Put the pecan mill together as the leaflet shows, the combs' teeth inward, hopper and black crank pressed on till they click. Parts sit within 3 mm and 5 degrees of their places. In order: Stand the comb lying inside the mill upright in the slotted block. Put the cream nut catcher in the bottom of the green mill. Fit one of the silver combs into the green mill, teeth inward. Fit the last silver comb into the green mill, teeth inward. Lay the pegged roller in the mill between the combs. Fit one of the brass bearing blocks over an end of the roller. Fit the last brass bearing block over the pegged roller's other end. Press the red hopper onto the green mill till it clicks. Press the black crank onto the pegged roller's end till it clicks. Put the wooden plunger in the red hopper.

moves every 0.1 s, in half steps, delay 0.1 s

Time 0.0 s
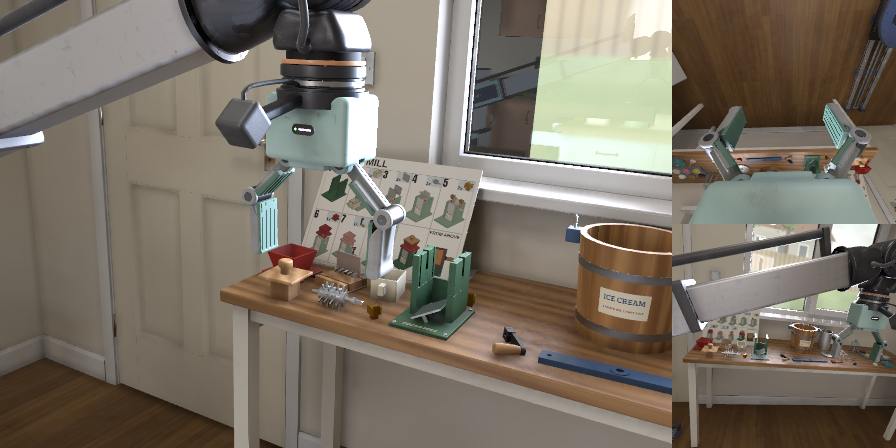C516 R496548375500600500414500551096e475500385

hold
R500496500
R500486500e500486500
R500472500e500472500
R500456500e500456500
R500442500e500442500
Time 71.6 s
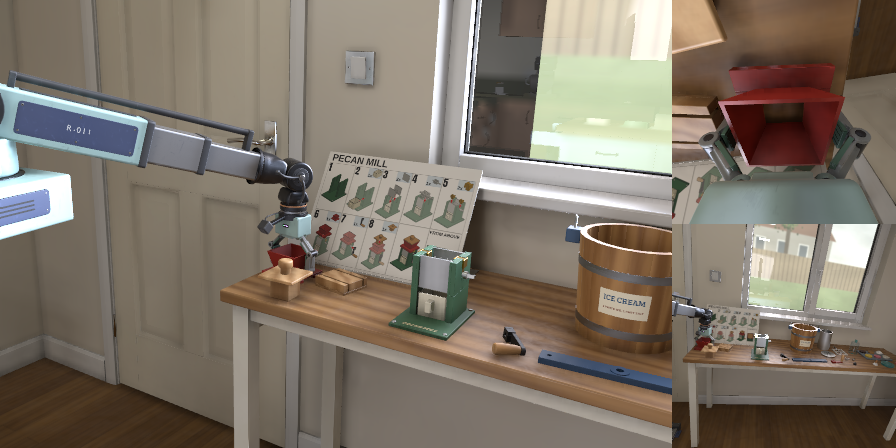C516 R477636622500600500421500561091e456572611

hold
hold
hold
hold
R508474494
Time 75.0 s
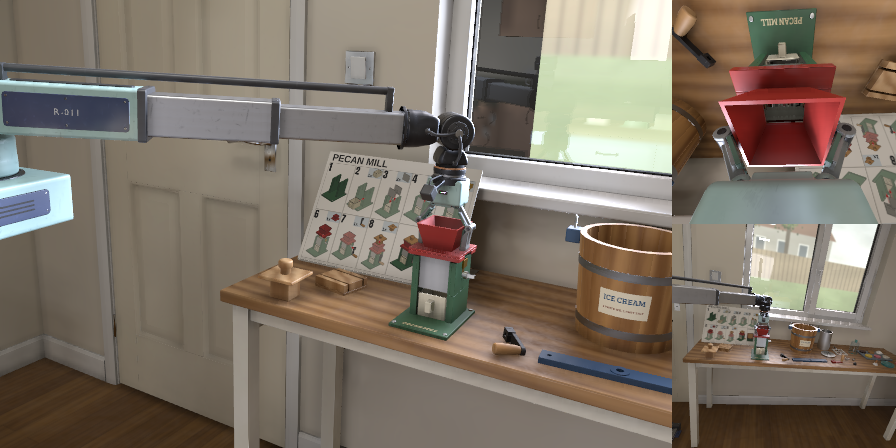C516 R557602567499600499414500552079e532544565

R500512500
hold
hold
hold
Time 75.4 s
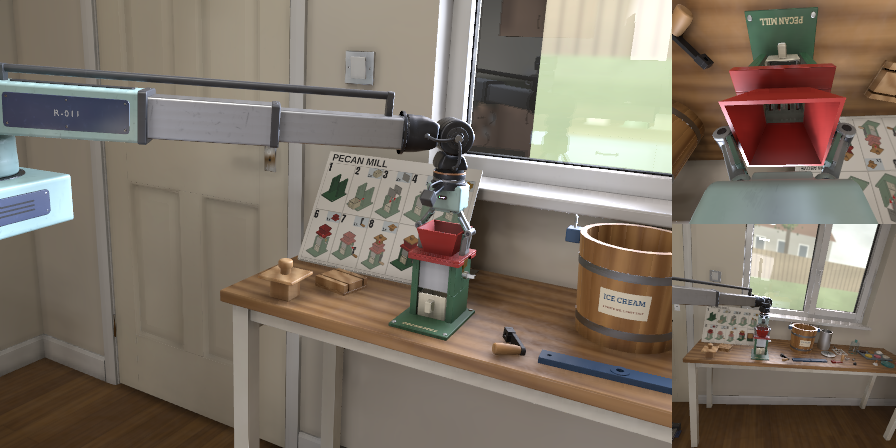C516 R557604567499600499414500552079e532546565

R500508500
R500518500
R500526500
R500534500
hold
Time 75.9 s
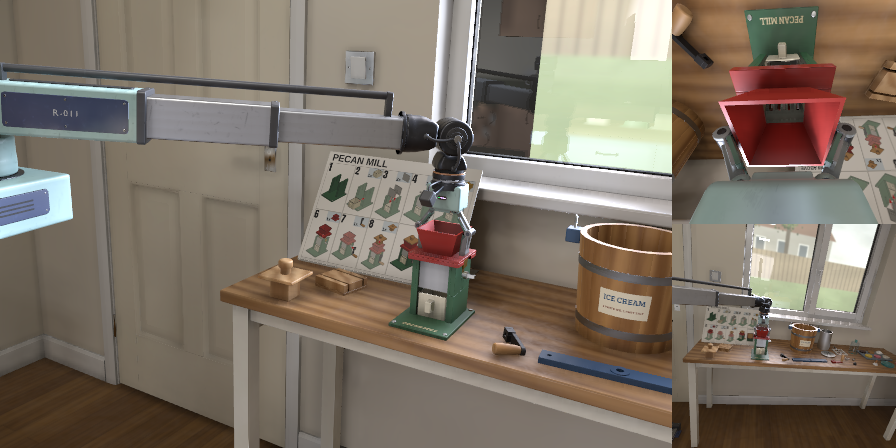C516 R557604567500600500414500552079e533546565

R500534500
hold
hold
R498524501
R498514501
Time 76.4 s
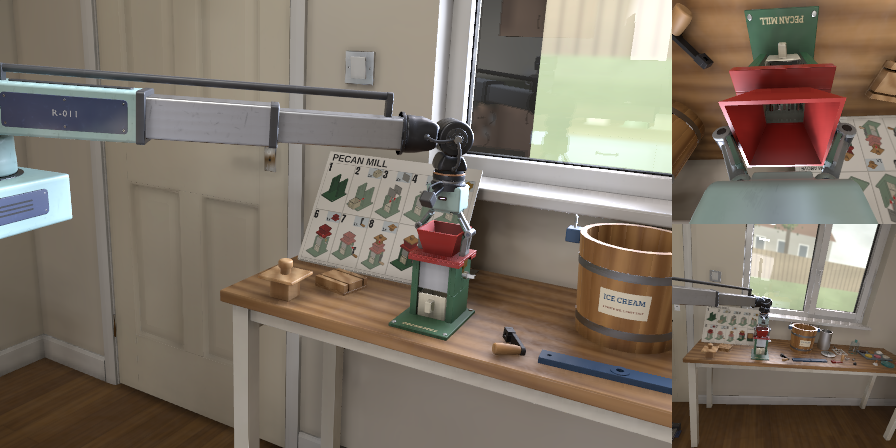C516 R557604567500600500414500552079e533546565

R498504501
R498496501
R498494501
hold
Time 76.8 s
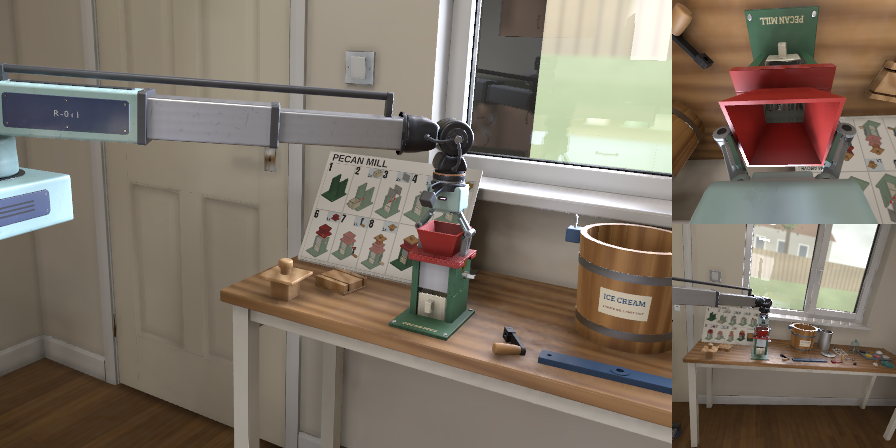C516 R557604567500600500414500552079e532546565

hold
R498494501498500501516
hold
hold
hold
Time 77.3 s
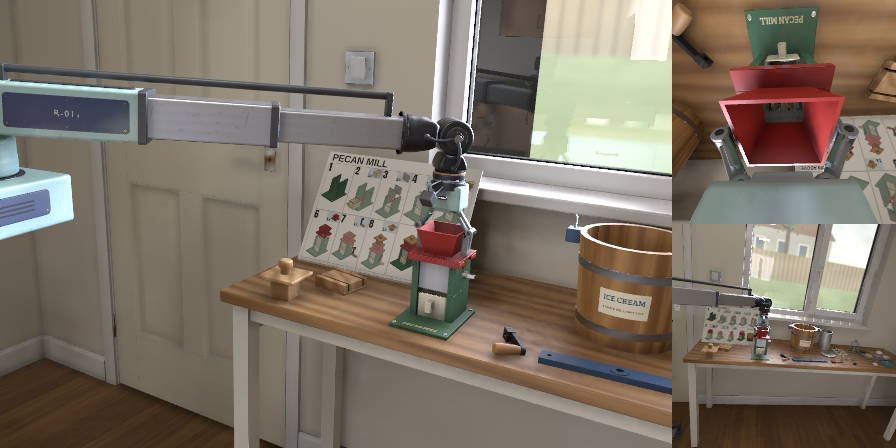C516 R557603567500600499414500551096e532545566

hold
hold
hold
R502474499
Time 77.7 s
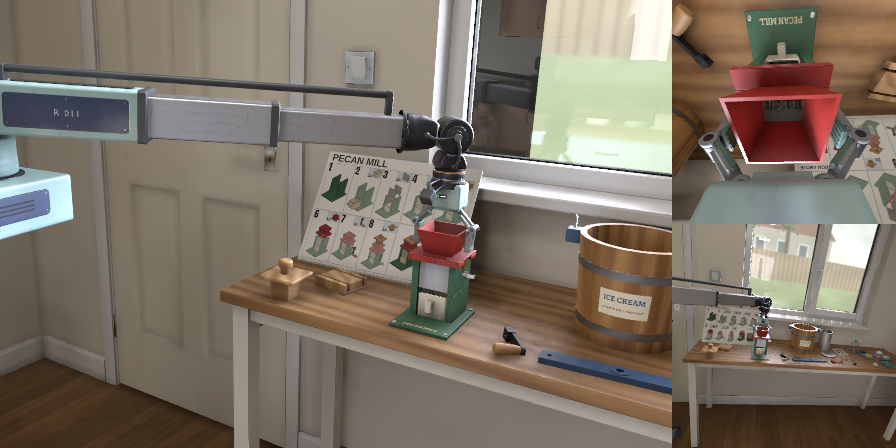C516 R557603567499600499414500552096e532545566

R502444499
R502416496500502500500
R508410488501510502500
R532430466503532503500
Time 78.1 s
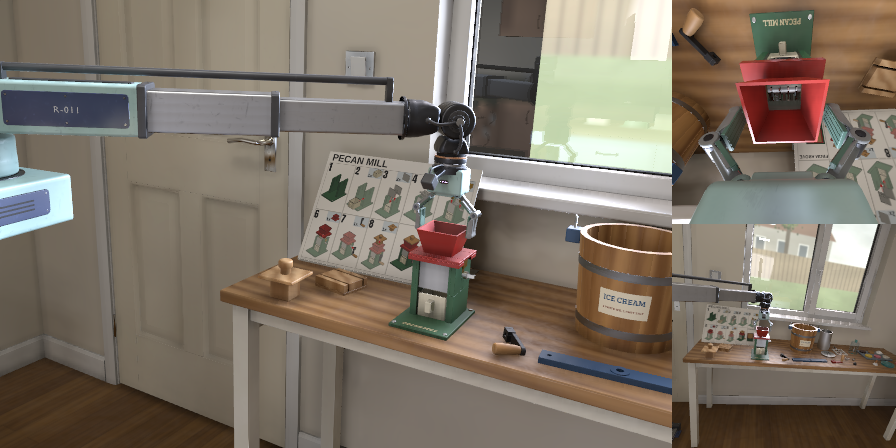C516 R557592567499600499415500553096e533535565

R556460442503556503460
R575486424502572506460
R582502413502580506460
R582522413502580509460
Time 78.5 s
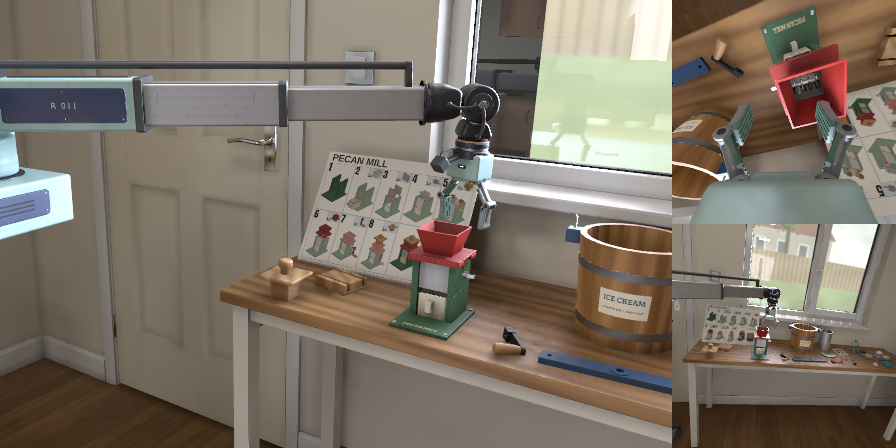C516 R568587556497600501440497580055e545531554

R577544417501576507480
R566574432501564507500
R553598444499552506500
R535616461500538503500
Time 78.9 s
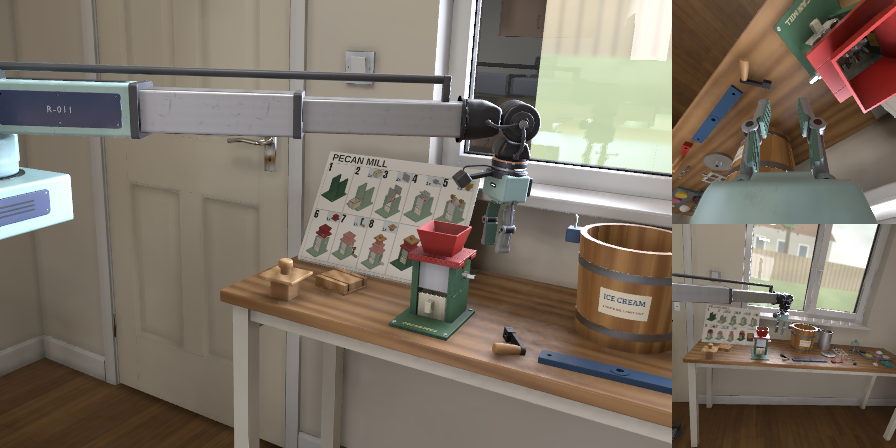C516 R580597543493600504475494597036e559540542

R526626471498526501500
R518624478498520501500
R515614483498516501500
R511590488
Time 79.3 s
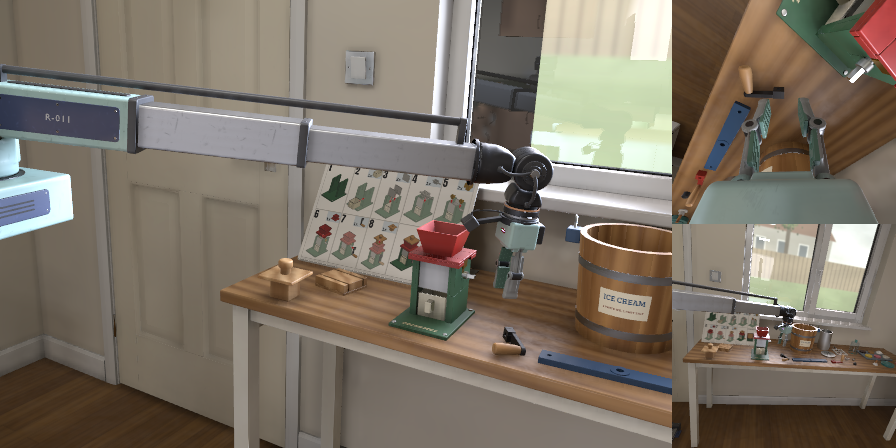C516 R584618539492600504490495599036e563559537

R505564493500506500500
R503534497
hold
hold
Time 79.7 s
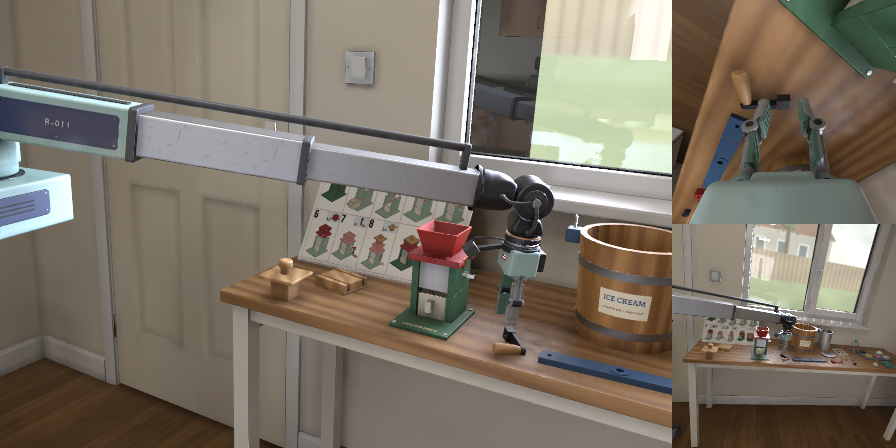C516 R584626538492600505492495600036e564566537

hold
hold
R498524501500502500500
R496546501
R496554501
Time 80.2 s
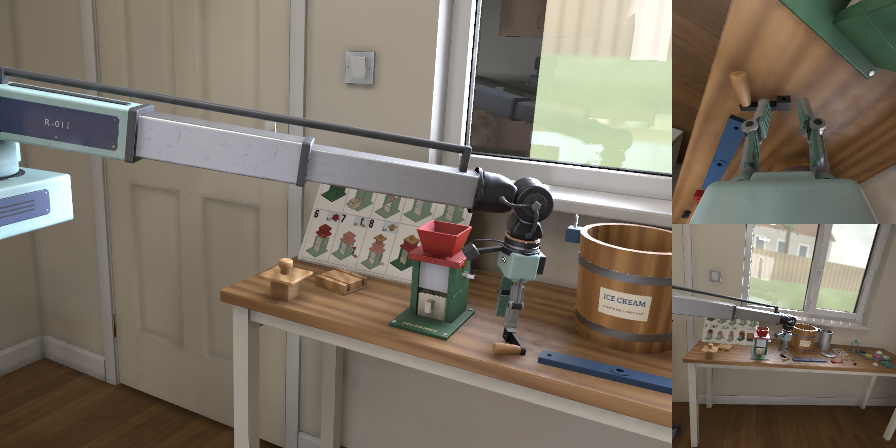C516 R584630538493600505493495600036e564569537

R498544501
R498526501
hold
hold
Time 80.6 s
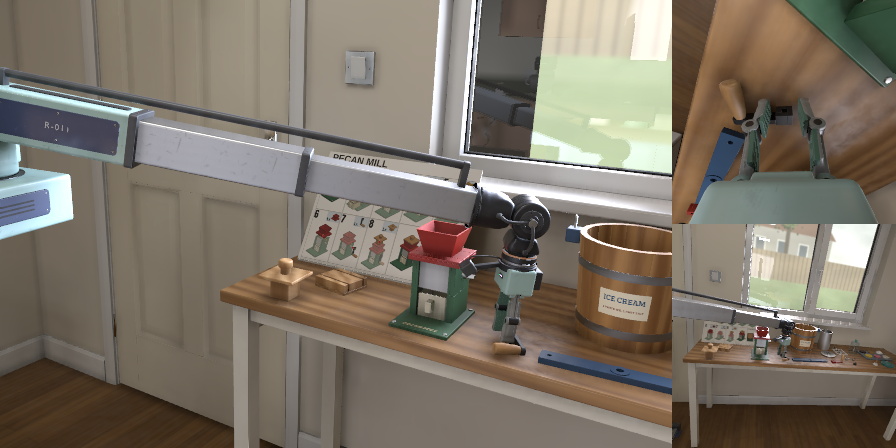C516 R584635538492600505493495600036e563574537

R500500500500500500475
hold
hold
hold
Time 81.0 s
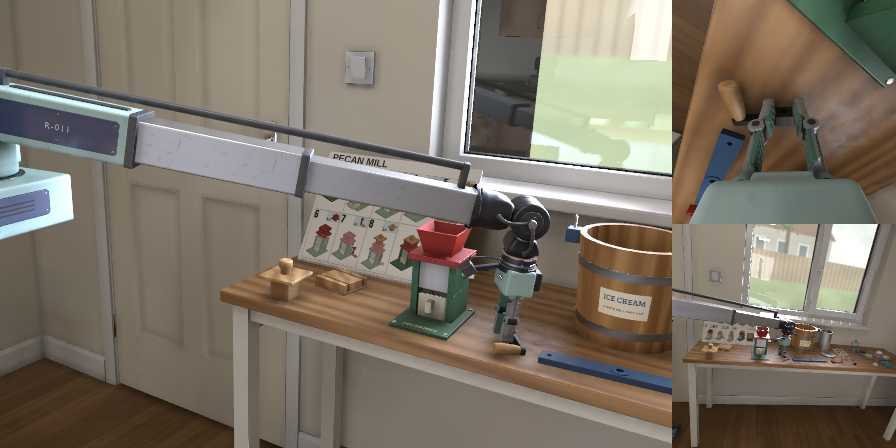C516 R584635538492600505493495600021e563574537

hold
hold
R498478501500494500500
R498460504500482500500
R498454510500458497500
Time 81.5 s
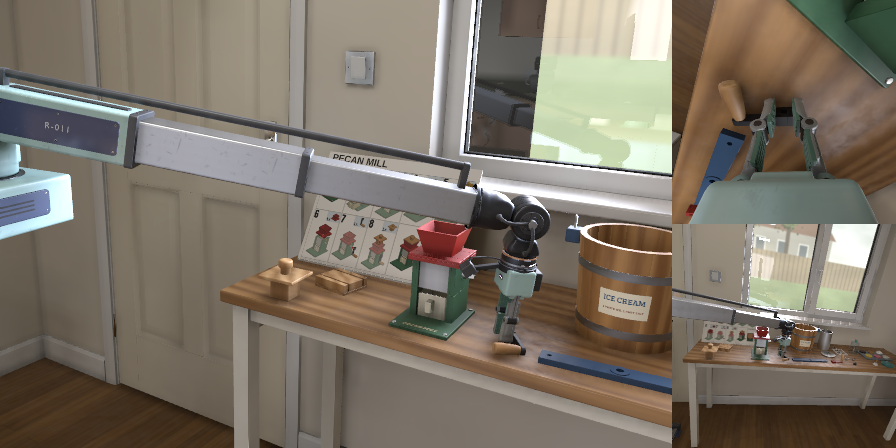C516 R584634538492600505491495599021e563572537

R497464513500436497500
R497474515500422497500
R498478517502416499500
R497478518500414500500
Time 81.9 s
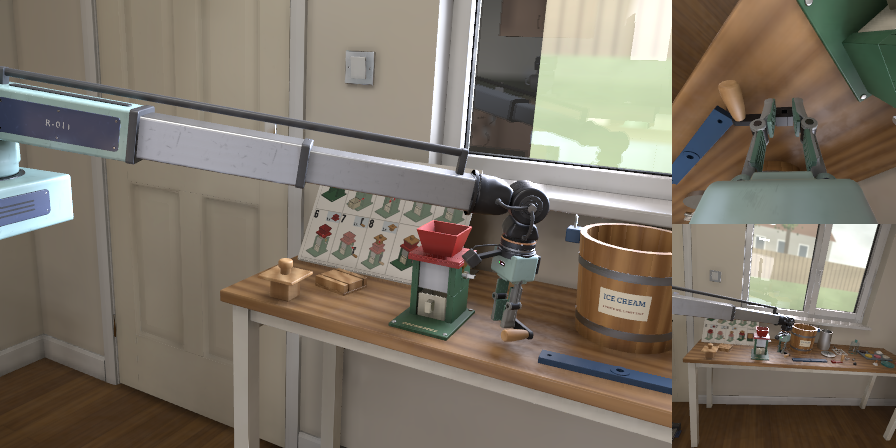C516 R583628540493600502457495590021e563567541

R497480518500412500500
R495480517500412500500
R495480517500412500500
R497480518501412502500
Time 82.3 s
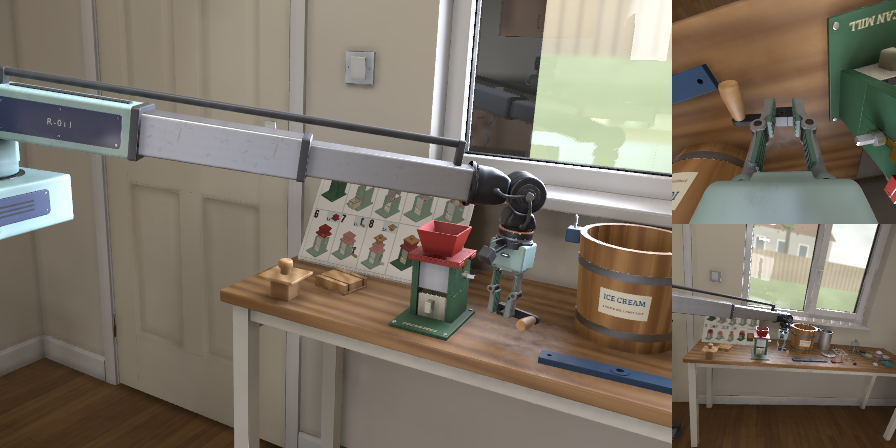C516 R583624543492600499418494557021e562564545

R497480518501412502500
R497480518501412504500
R497480518501414504500
R497478518501414504500
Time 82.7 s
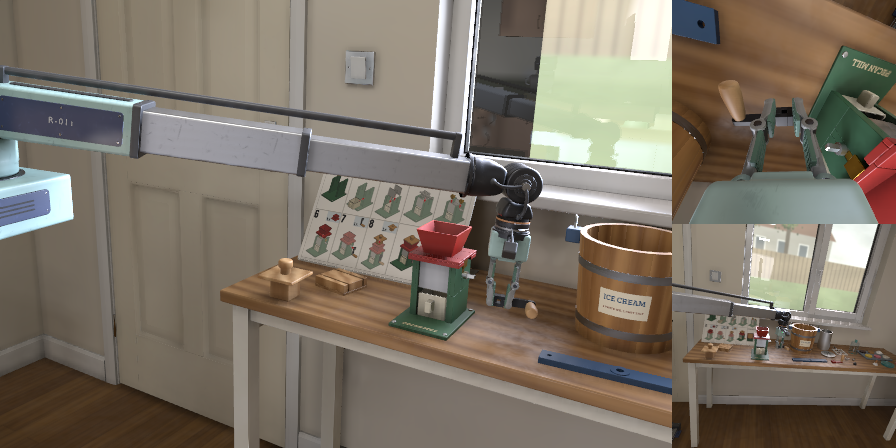C516 R582621546492600496401493510021e562561550

R497478518501412504500
R497478518501412504500
R497480518501412507500
R497480518501412507500
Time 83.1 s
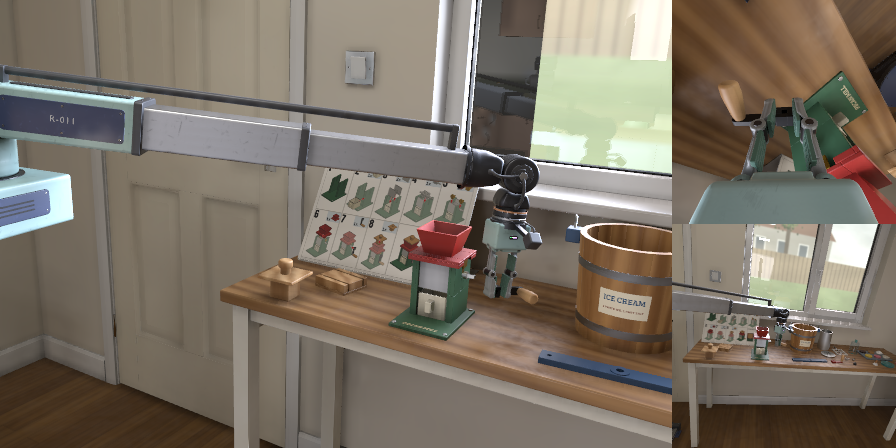C516 R581617549493599492409490460021e561558554

R495482517501414507500
R494482515501424507500
R493486513501438507500
R489490514501460504500
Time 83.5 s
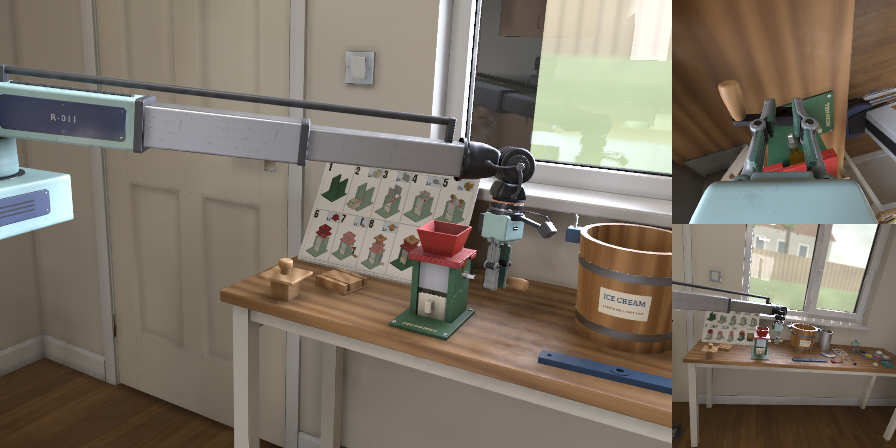C516 R581614552493599489438487423021e560556558

R483494514
R485498510500492500500
hold
R497500503
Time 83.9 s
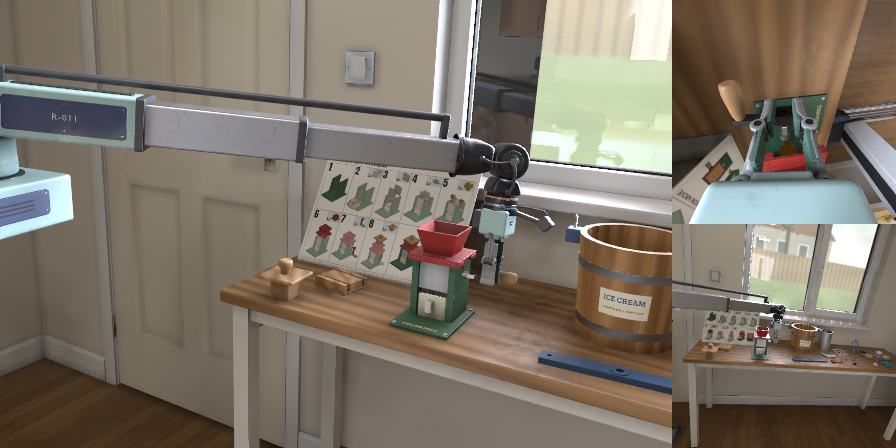C516 R578614554493599488449486415021e557555560

hold
hold
R497500503
R495500504
R492500506
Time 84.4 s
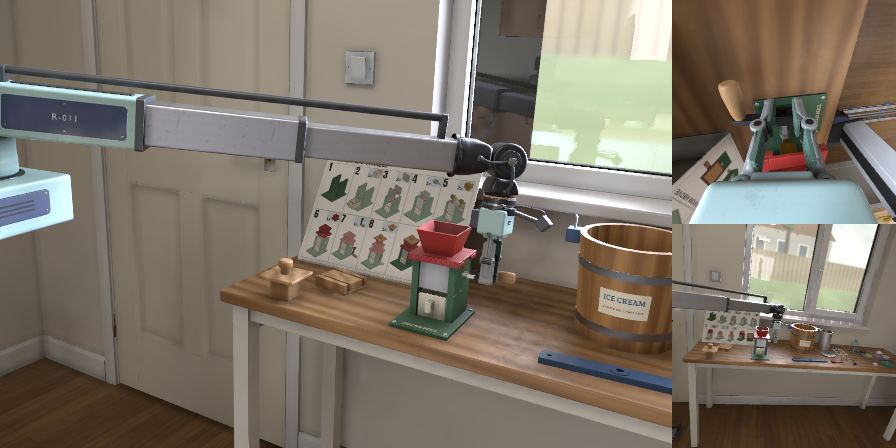C516 R578614555493599488449486415021e557555560

R489498506
R489498506
R489498506
hold
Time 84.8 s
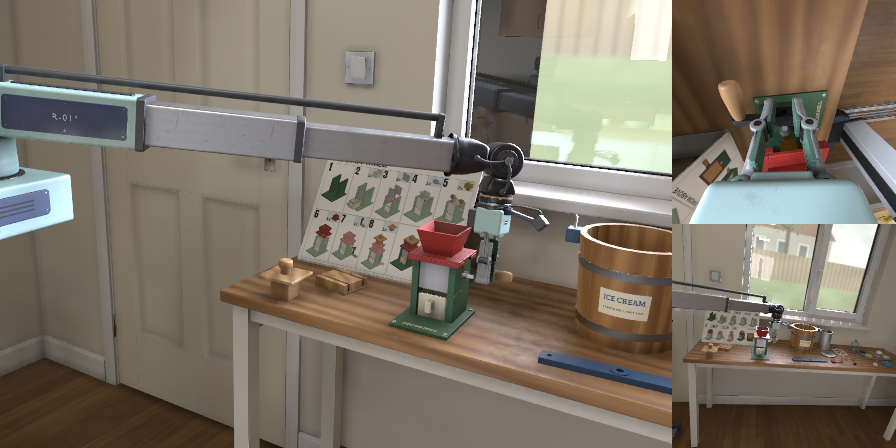C516 R576614556493599488449486415021e555555561

R495500504
R498500501
hold
hold
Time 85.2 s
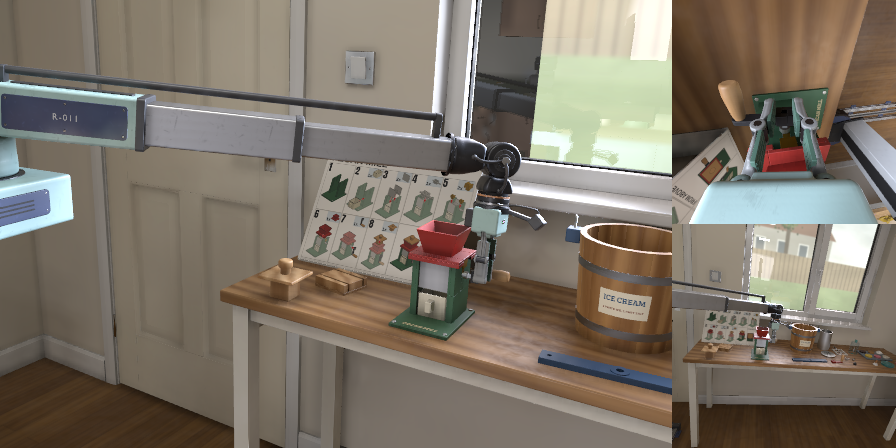C516 R576614556493599488449486415021e555555562

R493500503
R483500508
R479500512
R479498512
R485498510
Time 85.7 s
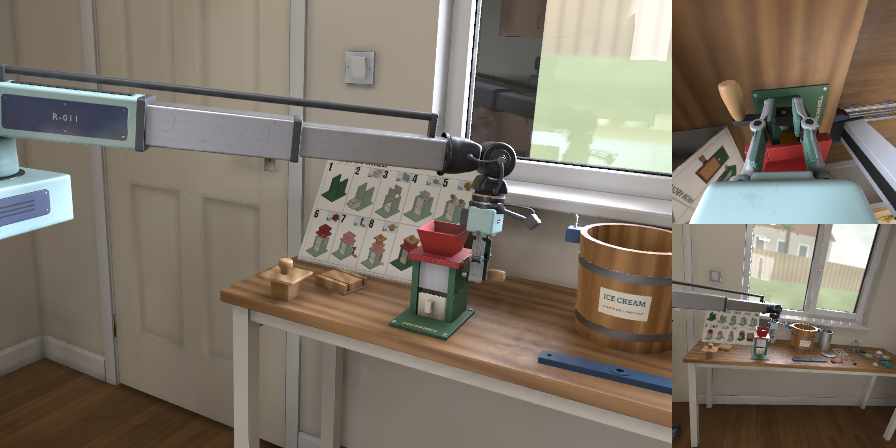C516 R573614557493599488449486415021e552555563

hold
hold
R497500500
R505500496
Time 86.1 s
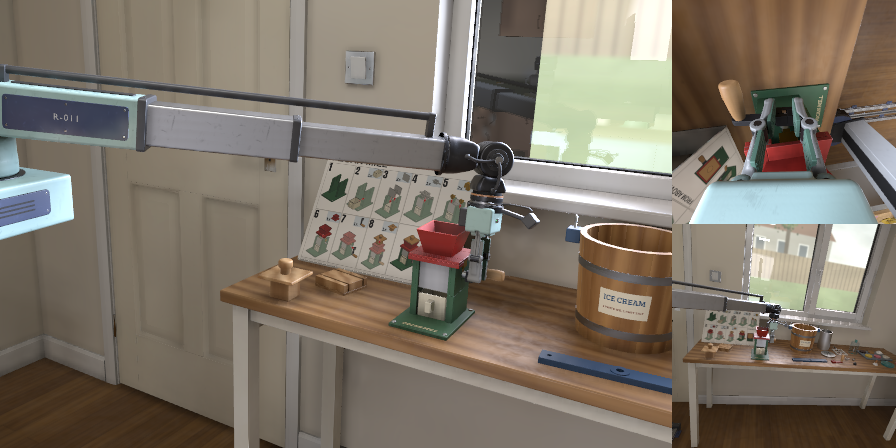C516 R573614557494599487449486415021e552555563

R506500495
hold
R504498499501500502500
R502498499
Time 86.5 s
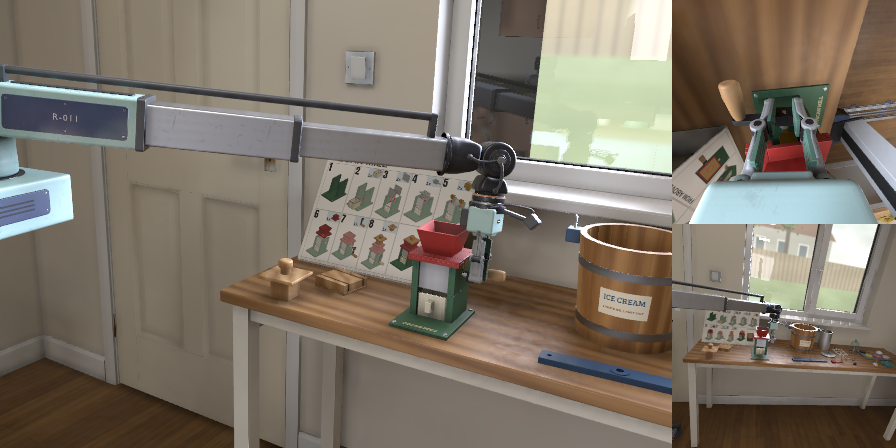C516 R574614557493599488449486415021e553555563

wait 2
R500498500
R498500501500500500515
R497500503
hold
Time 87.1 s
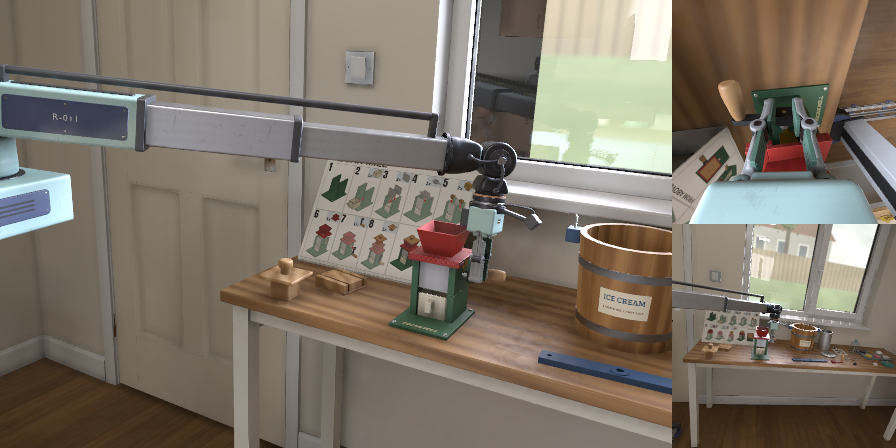C516 R574614557493599488449486415021e553555562

hold
hold
hold
hold
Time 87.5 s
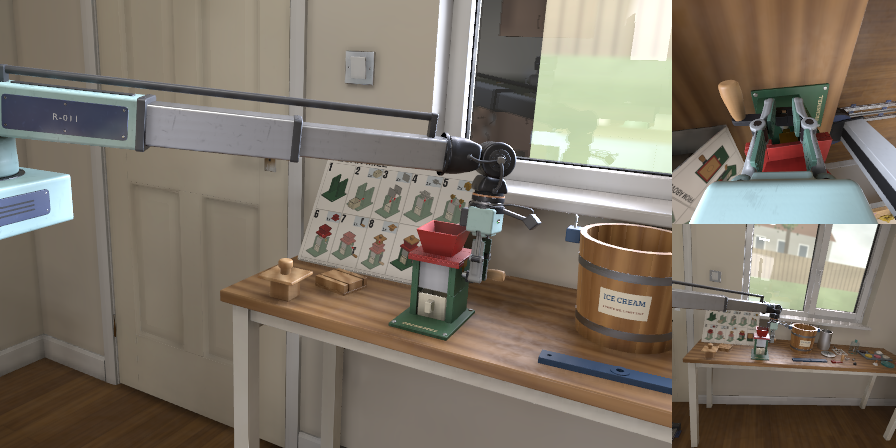C516 R573614557493599488449486415022e553555563

hold
hold
hold
hold
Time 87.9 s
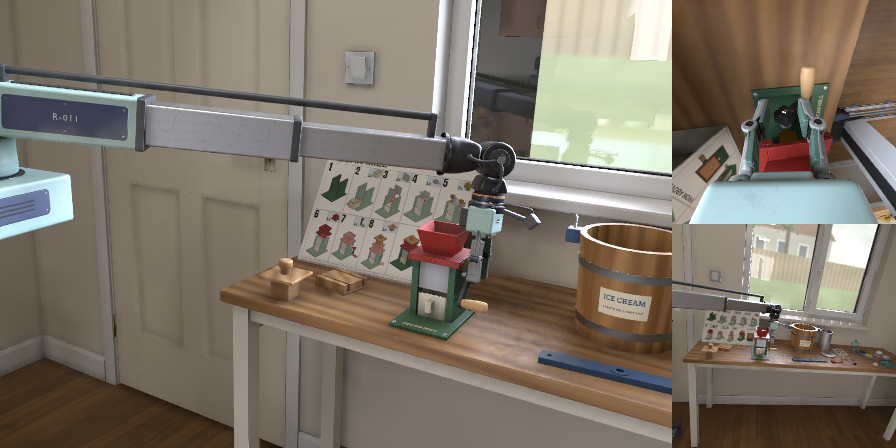C516 R573614558493599488449486415036e553555563

R501472502
R504442505500500500516
R504406505
R501386504
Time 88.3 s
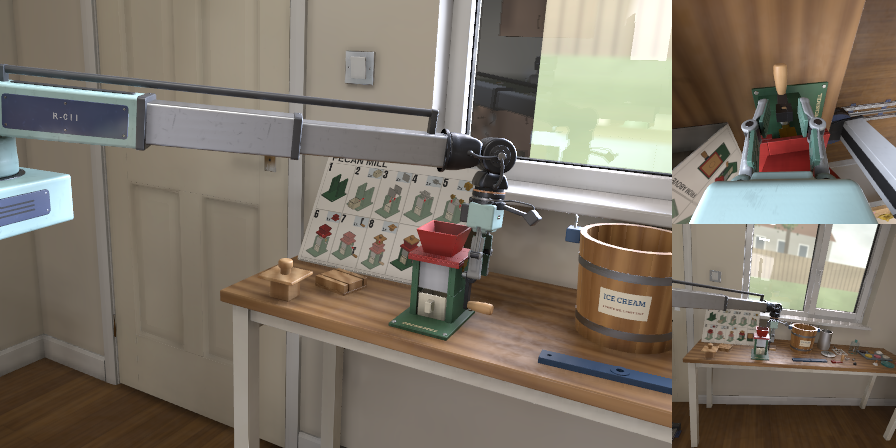C516 R574608558493599488449486415044e553548563

R495376504
R488374504
R462384510502500499500
R433404518
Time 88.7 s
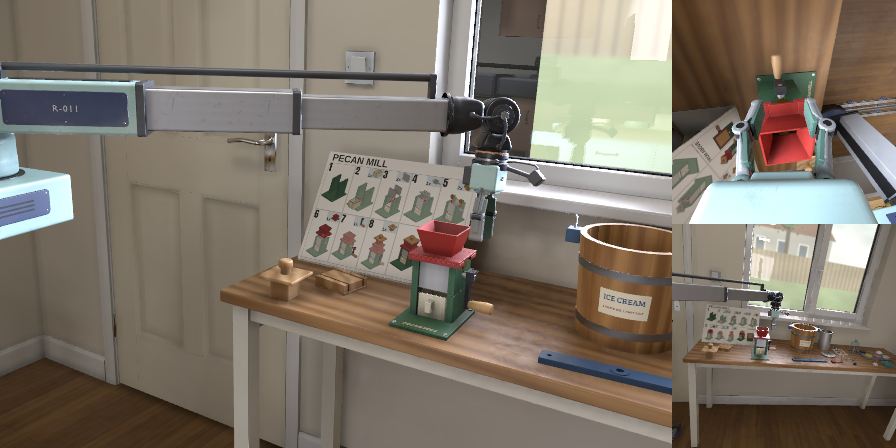C516 R573588559493599488449486415052e551529564

R405434528504498499500
R387462532504498499500
R377486535504498499500
R374498535503498497500
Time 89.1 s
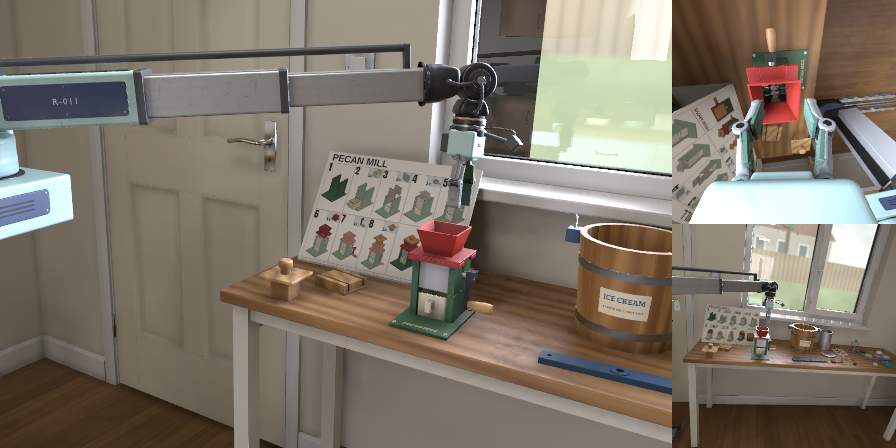C516 R557577563494599490450489414052e533522567

R374508538505500496500
R375518537506500498500
R377530535504498499500
R380540533504498499500
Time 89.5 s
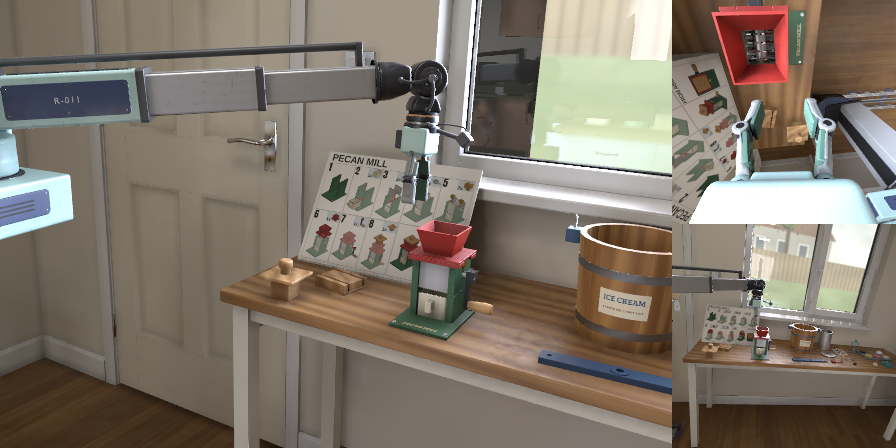C516 R536578569496600493450492414052e511524571

R383550533504498499500
R386556533504500499500
R388562534503498497500
R389562531503498497500
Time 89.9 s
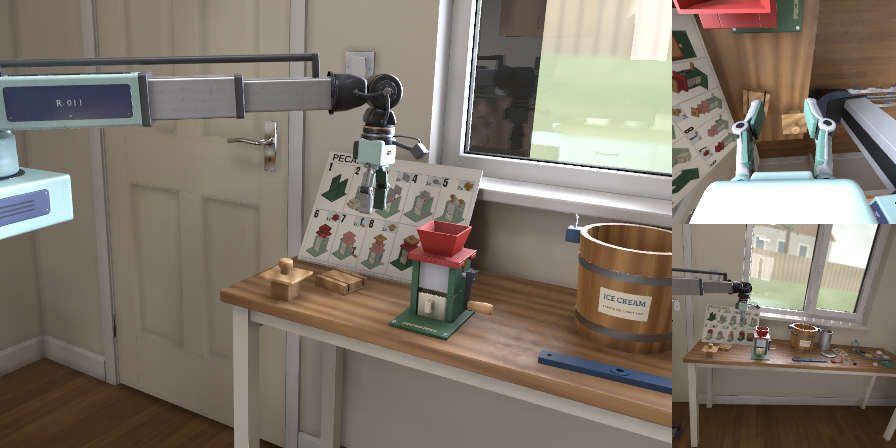C516 R516587575497600495451494413052e491532574

R389564531504498499500
R387564532506500498500
R390564532
R390562532503500497500
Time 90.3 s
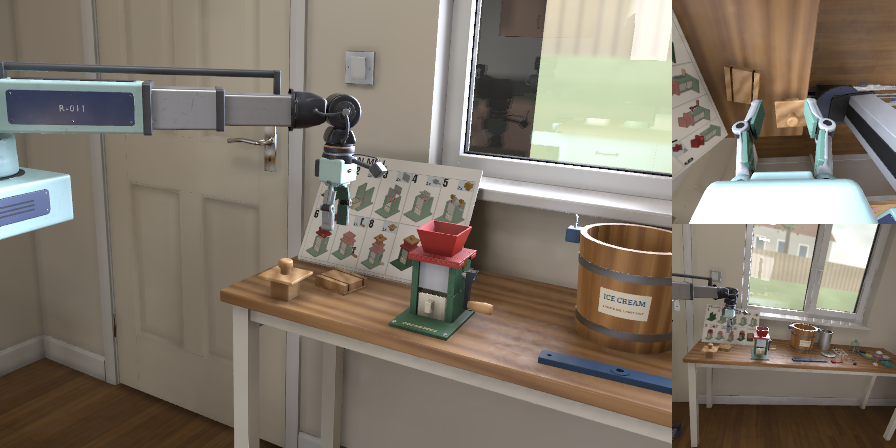C516 R497598580498600497451497413052e471541577

R391562531504498499500
R399558528504498499500
R424550520
R452538513502500499500
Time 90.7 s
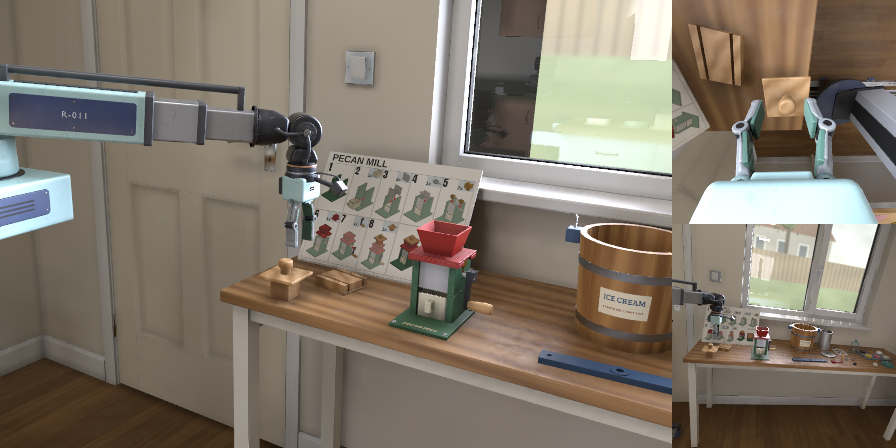C516 R479608585499600499452499412052e454549580

R478524508
hold
hold
hold
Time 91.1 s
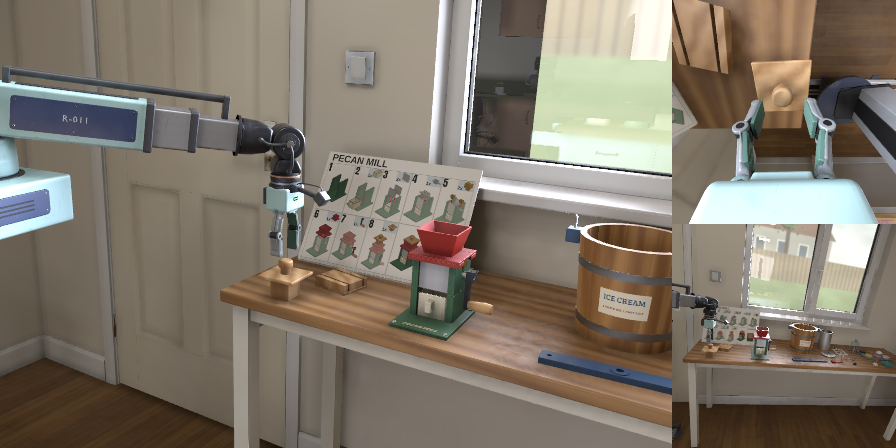C516 R475612587500600500452500412052e451552580

hold
R501524502
R503546500
R503552500
R503542500
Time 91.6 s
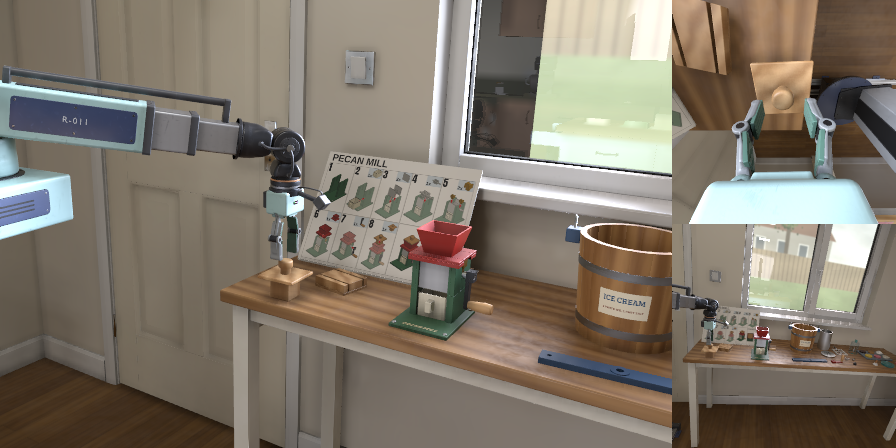C516 R475616587500600500452500412052e452556580

R500526500
hold
hold
R500500500500500500468
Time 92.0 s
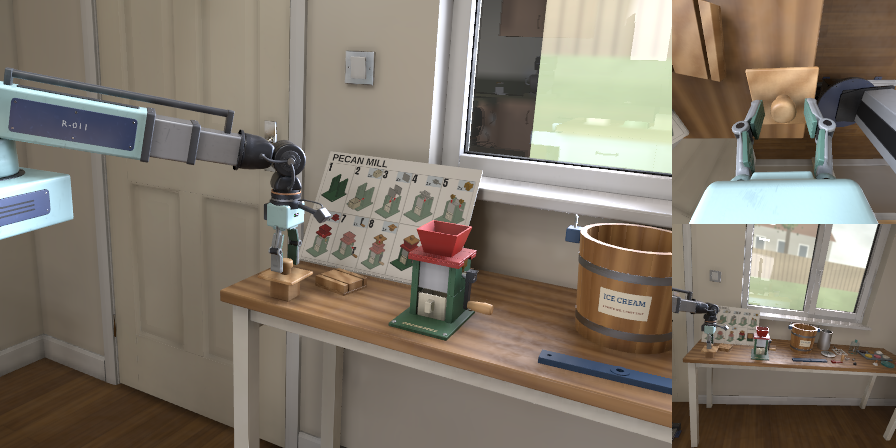C516 R475621587500600500452500412052e452559580

hold
hold
hold
hold
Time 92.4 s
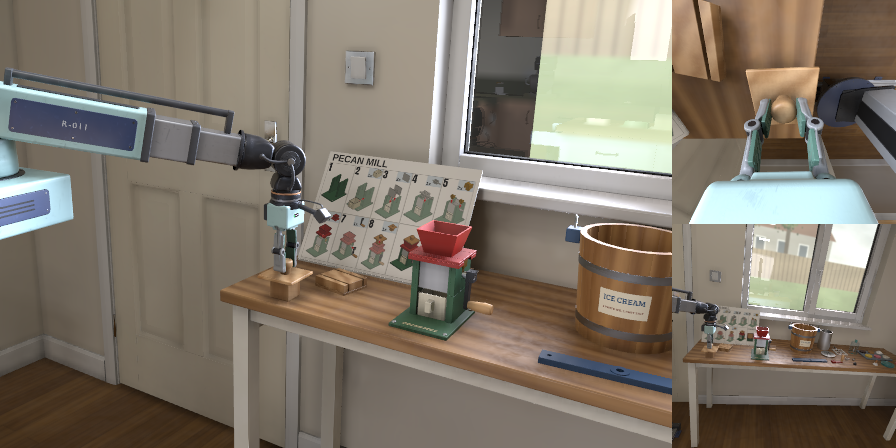C516 R475621587500600500452500412030e452559580

hold
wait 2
R506476501
R516450497
R541424490
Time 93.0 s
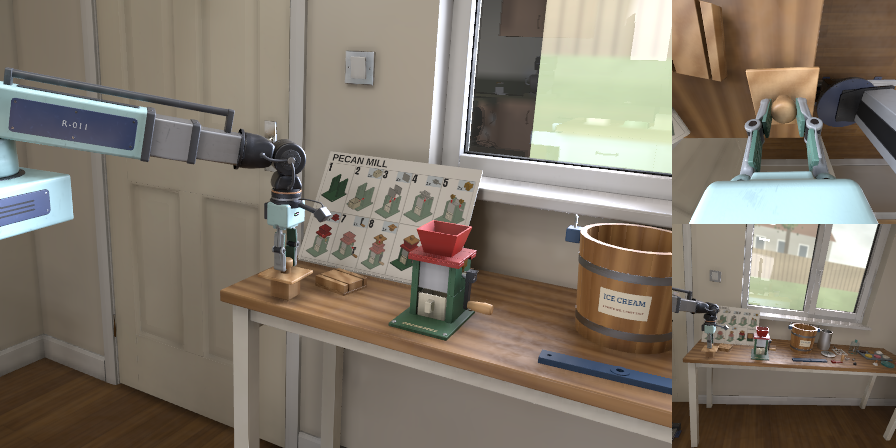C516 R476617587500600500452500412030e452556580

R567412482
R588408478500502500500
R596406476
R596406476
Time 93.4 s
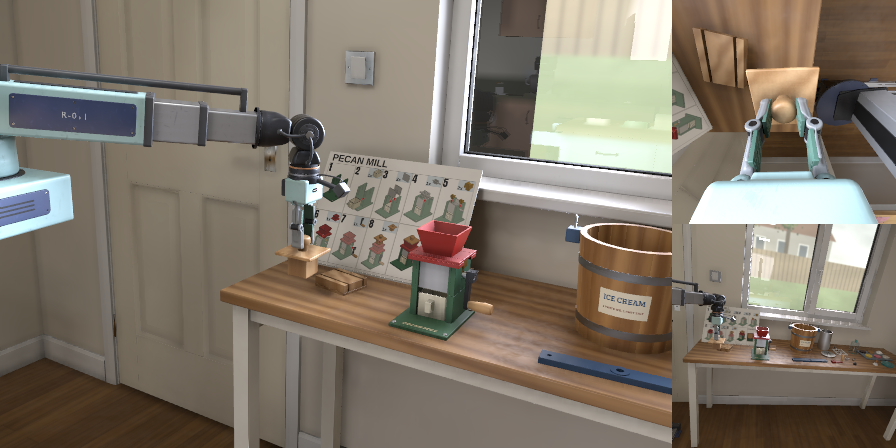C516 R489602584500600500451500413030e465544578

R596406476
R598406475
R599406476500502500500
R601408475
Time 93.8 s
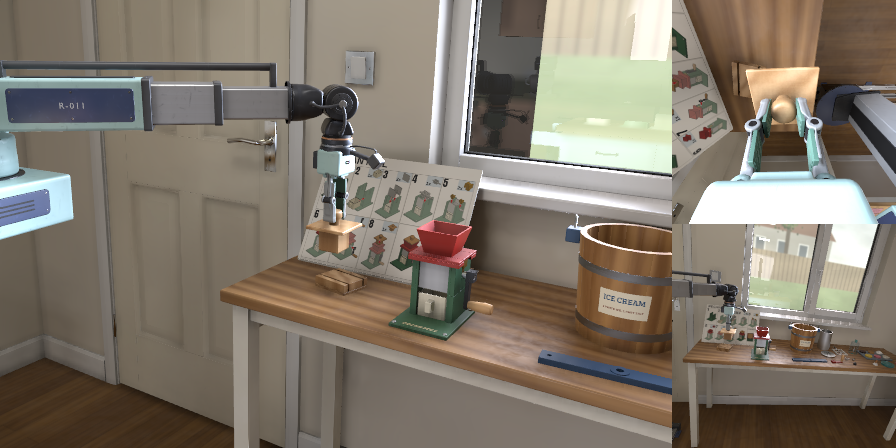C516 R505586580500600500451500413030e481530575

R602414474
R608422474
R614434472500502500500
R623452470
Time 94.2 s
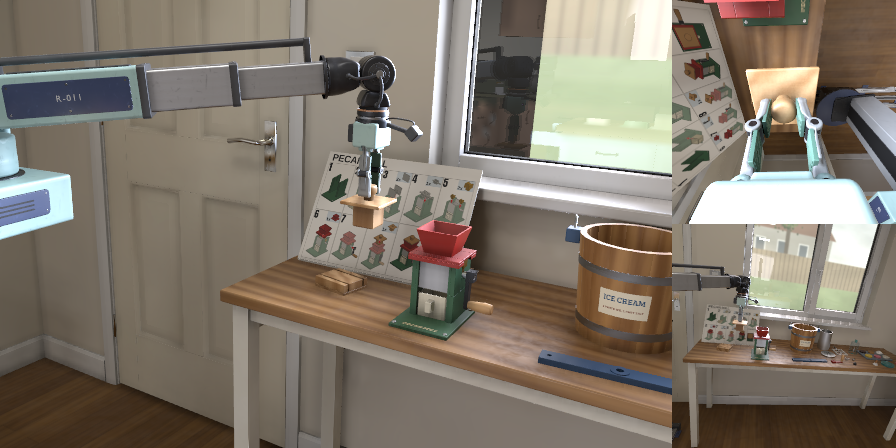C516 R523573575500600500450500413030e499519572

R627466469
R631482468
R629492468499502498500
R611500472
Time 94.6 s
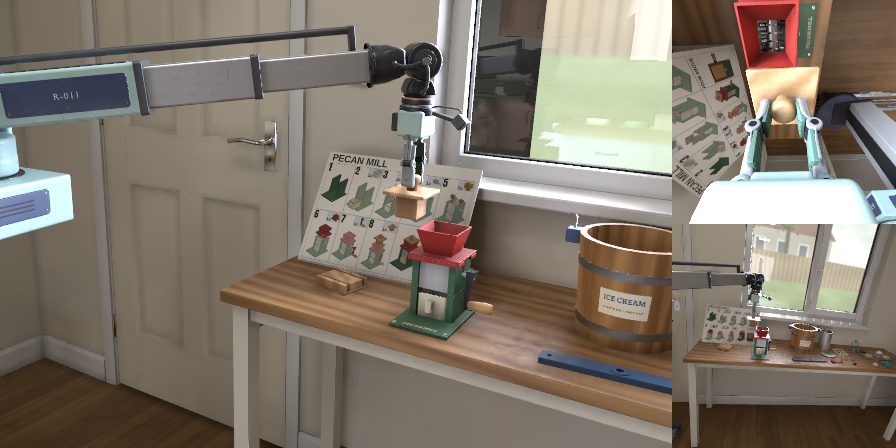C516 R545569570499600500449500414030e521515567

R586504479
R551512487
R525518493
R507516497
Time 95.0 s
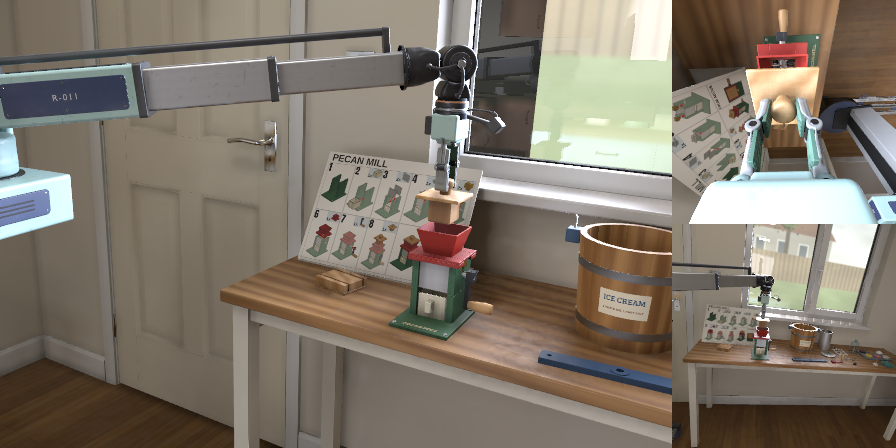C516 R557570567500600500449500414030e532516565

hold
hold
hold
hold
R501522502
